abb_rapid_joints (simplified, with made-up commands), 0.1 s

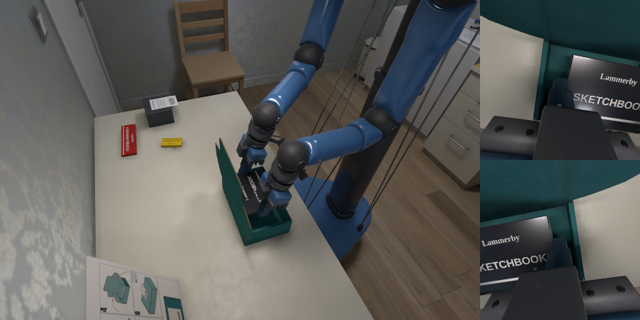R joints -46 25 67 -11 -80 42, 495 148 110, 27 1 -96, 7 -100 1, 0. L joints 15 0 101 3 -85 -10, 482 313 110, 27 2 -96, 8 -100 0, 0. Torso joints 801. Base. Camera 673 741 825, -18 -66 -73, -97 25 1
T_ROB_R: MoveAbsJ [-45.5,25.0,66.8,-11.0,-80.4,42.2], v10, fine, tool0;
T_ROB_R: g_MoveTo 0.0;
T_ROB_L: MoveAbsJ [14.9,-0.5,101.2,2.6,-85.2,-10.5], v10, fine, tool0;
T_ROB_L: g_MoveTo 0.0;
Set_torso [801.3];
Set_base [0.0,0.0,0.0];

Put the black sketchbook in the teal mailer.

T_ROB_R: MoveAbsJ [-45.6,24.7,67.5,-10.4,-80.0,42.5], v60, fine, tool0;
T_ROB_R: g_MoveTo 0.3;
T_ROB_L: MoveAbsJ [14.9,-0.6,101.6,2.7,-85.2,-10.6], v40, fine, tool0;
T_ROB_L: g_MoveTo 0.1;
Set_base [0.1,0.0,0.0];
